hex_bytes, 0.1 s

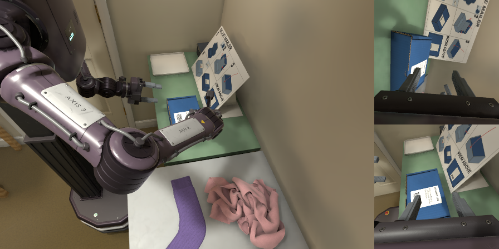R 88 663 573, -5 61 79, 100 0 6, 66. L -102 685 689, 93 31 19, 28 -94 18, 66. Base. Camera 855, 4 80 61, 100 -5 0

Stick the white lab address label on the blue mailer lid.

done
